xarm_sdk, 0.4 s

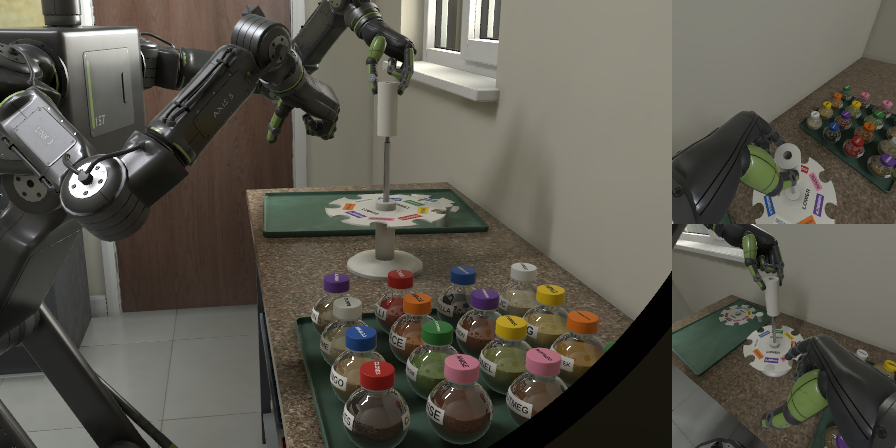R 470 -63 296, -32 47 -82, 83 56 0, 59, tips 15 -4 125, 15 97 125, 6 44 74, -10 40 66, -21 39 59. L 590 131 354, -4 -50 -87, -100 8 0, 18, tips 15 -22 124, 15 -67 126, 7 -45 63, -10 -43 56, -22 -42 51. Base. Camera 737 -1177 489, -18 94 -29, 98 19 0
right.set_servo_cartesian([470.1, -63.4, 295.5, -179.8, -34.8, 123.8])
right.set_gripper_position(523)
right.move_thumb(15.1, -3.7, 124.5)
right.move_index(15.3, 96.8, 125.2)
right.move_middle(6.0, 43.8, 74.4)
right.move_ring(-9.9, 39.9, 65.8)
right.move_little(-21.4, 38.8, 59.4)
left.set_servo_cartesian([589.6, 131.3, 353.9, -179.8, -29.9, -94.6])
left.set_gripper_position(163)
left.move_thumb(14.6, -22.4, 124.4)
left.move_index(14.6, -67.0, 125.6)
left.move_middle(6.8, -44.7, 63.2)
left.move_ring(-9.7, -43.1, 55.6)
left.move_little(-22.1, -41.8, 50.7)
base.move(0.0, 0.0, 0.0)

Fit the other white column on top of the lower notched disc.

right.set_servo_cartesian([470.1, -63.5, 295.5, -179.7, -34.7, 123.8])
right.set_gripper_position(526)
right.move_thumb(15.3, -4.1, 124.3)
right.move_index(15.4, 97.0, 125.2)
right.move_middle(6.0, 43.8, 74.6)
right.move_little(-20.9, 38.7, 58.8)
left.set_servo_cartesian([589.4, 131.9, 344.5, -179.8, -29.9, -94.6])
left.set_gripper_position(25)
left.move_thumb(15.6, -43.4, 118.4)
left.move_index(17.8, -47.1, 119.4)
left.move_ring(-9.8, -43.3, 55.4)
left.move_little(-21.5, -40.9, 51.4)
base.move(-0.1, -0.3, 0.0)
